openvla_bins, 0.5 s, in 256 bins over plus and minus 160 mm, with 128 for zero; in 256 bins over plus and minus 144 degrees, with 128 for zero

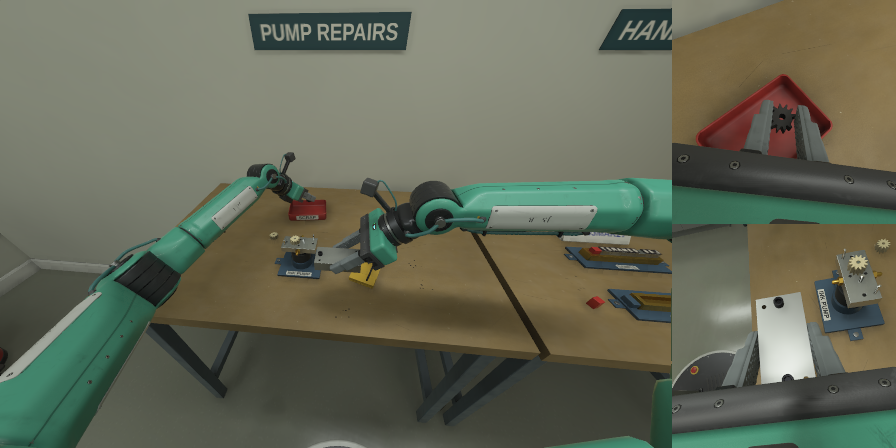R 5 70 467, -76 47 46, 9 -62 78, 46. L -97 -100 821, 55 19 82, 69 45 -56, 23. Camera 1328, 0 -78 -62

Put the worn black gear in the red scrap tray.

128 128 128 128 128 128 82 123 135 136 128 128 128 0
